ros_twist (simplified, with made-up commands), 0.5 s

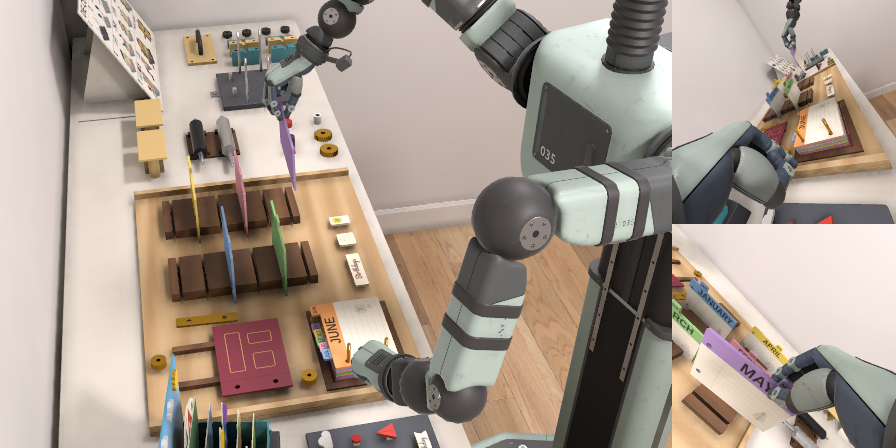R 316 -566 212, 10 8 -99, 96 -25 7, 0, tips 13 34 104, 20 46 105, 6 46 105, -8 34 52. L 423 12 101, -21 -32 -92, -30 92 -25, 0, tips 18 -37 68, 14 -41 105, 5 -36 63, -8 -34 56. Base. Camera 905 812 1087, -36 -71 -60, -89 45 1

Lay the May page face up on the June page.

right_twist: {linear: {x: 0.050, y: 0.176, z: 0.038}, angular: {x: 0.14, y: 0.65, z: -0.03}}
right_gripper: {position: 0.000}
right_thumb: {thumb_x: 0.000, thumb_y: 0.000, thumb_z: 0.000}
right_index: {index_x: 0.000, index_y: 0.000, index_z: 0.000}
right_middle: {middle_x: 0.000, middle_y: 0.000, middle_z: -0.002}
right_ring: {ring_x: 0.000, ring_y: 0.002, ring_z: -0.007}
left_twist: {linear: {x: 0.001, y: 0.001, z: 0.000}, angular: {x: 0.00, y: 0.00, z: 0.00}}
left_gripper: {position: 0.000}
left_thumb: {thumb_x: 0.000, thumb_y: 0.000, thumb_z: 0.000}
left_index: {index_x: 0.000, index_y: 0.000, index_z: 0.000}
left_middle: {middle_x: 0.000, middle_y: 0.000, middle_z: 0.000}
left_ring: {ring_x: 0.000, ring_y: 0.000, ring_z: 0.000}
cmd_vel: {linear: {x: 0.000, y: 0.000}, angular: {z: 0.000}}
